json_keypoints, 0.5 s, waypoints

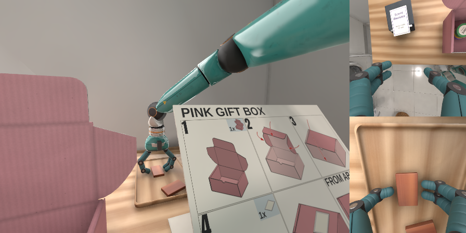R 555 -324 8, 3 -1 -100, -39 -92 0, 51, tips 0 -35 132, 12 33 133, -12 34 133. L 422 311 221, 28 6 -96, -49 -85 -20, 68, tips 0 43 145, 12 -42 147, -12 -43 147. Base. Head -43 5. Camera 175 -63 266, 73 -68 -9, -68 -73 0
{"right": {"points": [551.6, -323.1, 127.5, 568.4, -291.0, 7.6, 540.9, -356.7, 7.4], "thumb": [0.0, -34.9, 131.9], "index": [11.5, 33.4, 132.9], "middle": [-11.5, 33.6, 132.5]}, "left": {"points": [388.8, 303.4, 336.0, 400.3, 273.4, 212.2, 443.5, 348.0, 229.5], "thumb": [0.0, 42.9, 145.5], "index": [11.5, -41.6, 146.7], "middle": [-11.5, -42.6, 146.6]}, "base": [0.0, 0.0, 0.000], "head": [-0.751, 0.095]}

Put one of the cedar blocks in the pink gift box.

{"right": {"points": [551.4, -323.1, 125.5, 564.1, -301.4, 5.7, 545.4, -346.2, 5.4], "thumb": [0.0, -22.7, 129.7], "index": [11.5, 21.6, 130.8], "middle": [-11.5, 21.8, 131.3]}, "left": {"points": [389.3, 303.2, 335.6, 400.6, 273.1, 211.8, 444.0, 347.9, 229.0], "thumb": [0.0, 43.1, 145.5], "index": [11.5, -41.9, 146.7], "middle": [-11.5, -42.3, 146.6]}, "base": [0.0, 0.2, 0.000]}
